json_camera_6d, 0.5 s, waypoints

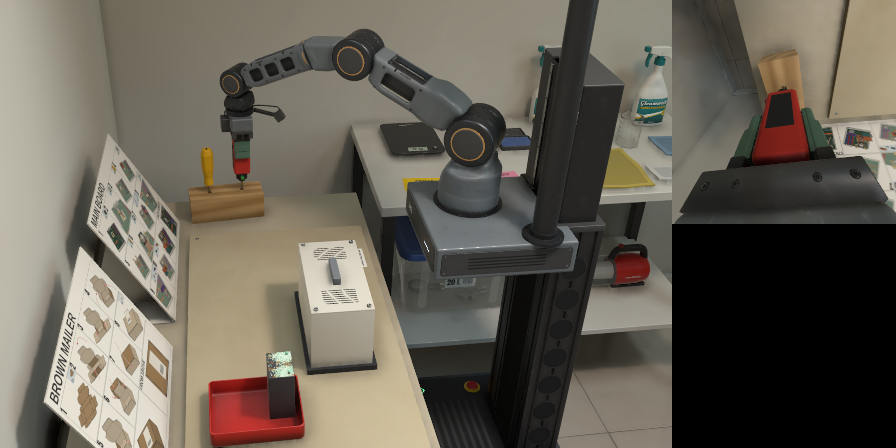R -244 -192 2096, -3 85 52, 22 51 -83, 42. Base. Camera 1920, 2 -85 -52
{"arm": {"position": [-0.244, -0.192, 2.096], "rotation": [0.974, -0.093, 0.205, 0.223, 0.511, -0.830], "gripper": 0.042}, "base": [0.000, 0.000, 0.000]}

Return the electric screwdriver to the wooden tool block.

{"arm": {"position": [-0.244, -0.188, 2.098], "rotation": [0.974, -0.092, 0.205, 0.223, 0.511, -0.830], "gripper": 0.068}, "base": [0.000, 0.000, 0.000]}
